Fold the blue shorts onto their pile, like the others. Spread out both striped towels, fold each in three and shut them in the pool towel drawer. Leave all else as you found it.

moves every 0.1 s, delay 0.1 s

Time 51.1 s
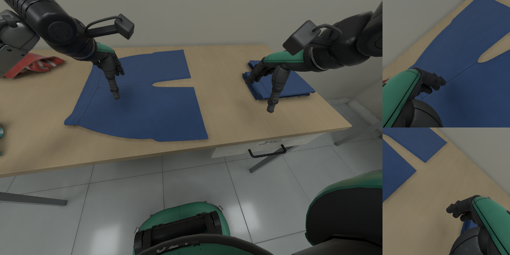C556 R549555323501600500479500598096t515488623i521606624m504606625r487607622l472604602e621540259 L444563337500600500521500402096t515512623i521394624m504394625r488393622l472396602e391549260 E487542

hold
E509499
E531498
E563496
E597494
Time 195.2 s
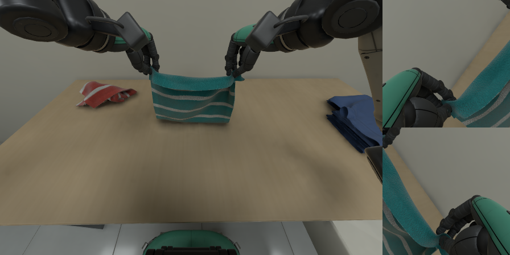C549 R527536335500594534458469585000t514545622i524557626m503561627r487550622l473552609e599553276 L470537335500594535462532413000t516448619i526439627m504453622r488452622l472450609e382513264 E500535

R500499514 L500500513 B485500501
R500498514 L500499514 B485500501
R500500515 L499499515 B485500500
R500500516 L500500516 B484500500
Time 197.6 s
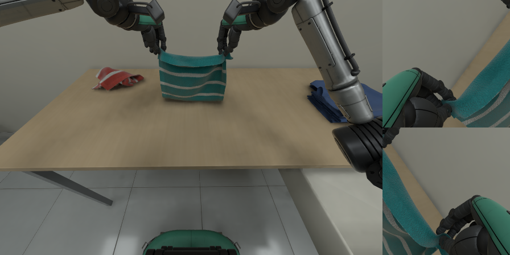C549 R527536371500594534459469586000t514545622i524557626m503561627r487550622l473552609e586549286 L470537372500594535462532413000t516448619i526439627m504453622r488452622l472450609e396512279 E500535

B496500500
R500499501 L500499501
hold
hold
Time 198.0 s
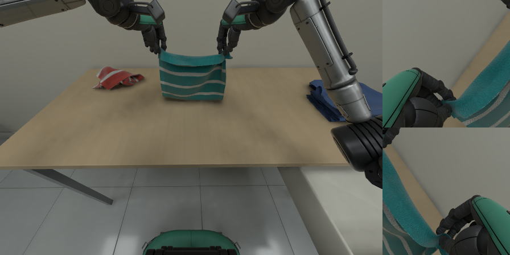C549 R527536372500594535459469585000t514545622i524557626m503561627r487550622l473552609e585549287 L470537372500594535462532413000t516448619i526439627m504453622r488452622l472450609e396512279 E500535

hold
hold
hold
hold
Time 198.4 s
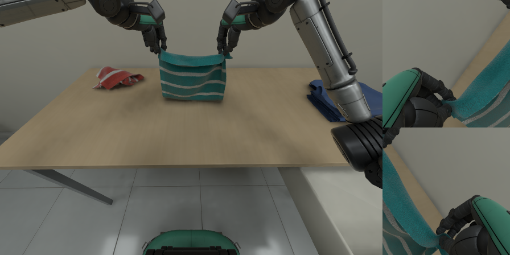C549 R527536372500594534459469585000t514545622i524557626m503561627r487550622l473552609e585549287 L470537372500594535462532413000t516448619i526439627m504453622r488452622l472450609e396512279 E500535

hold
hold
hold
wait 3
R500503494499500500500 L500503494499500500500
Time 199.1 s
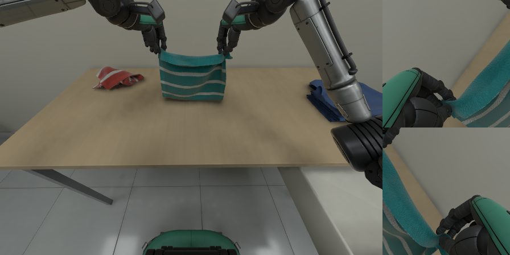C549 R527536372500594534459469585000t514545622i524557626m503561627r487550622l473552609e585549287 L470537372500594535462532413000t516448619i526439627m504453622r488452622l472450609e396512279 E500535

R501506488 L501506488
R502509483498500500500 L501509483498500500500
R502511481497500500500 L502511480497500500500
R502514478497500500500 L502513478497500500500
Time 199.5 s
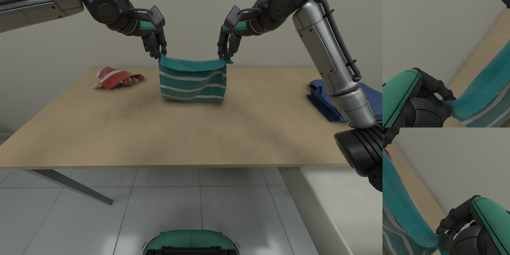C549 R527540365500595532459471586000t514545622i524557626m503561627r487550622l473552609e588552284 L471541366500595532462530412000t516448619i526439627m504453622r488452622l472450609e394513277 E500535

R502514477497500500500 L502515477496501500500
R502515475496500500500 L501516476496501500500
R502516474495500500500 L502516475496500500500
R502517475496500500500 L501516475496500500500e492501492
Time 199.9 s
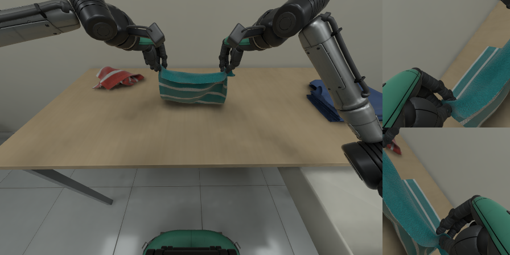C549 R528547355500596527459475588000t514545622i524557626m503561627r487550622l473552609e593556279 L471547356501596528462526411000t516448619i526439627m504453622r488452622l472450609e390516274 E500535

R502517476496500500500 L502516475495500501500
R502516476495500500500 L502516476495500500500
R502515478495500500500 L502516478496500500500
R501516479495500499500 L500516479496500500500
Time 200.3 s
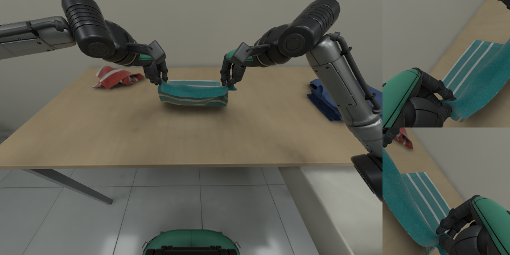C549 R529553345500598522459480589000t514545622i524557626m503560627r487550622l473552609e597559274 L472554345500598522462520410000t516448619i526439627m504453622r488452622l472450609e387516271 E500535

R500516480496500499500 L501516480495500500500
R501516480496500500500 L501516481495500500500
R502516481495500500500e509502487 L501516481495500500500
R501516481495500500500 L501516481495500501500
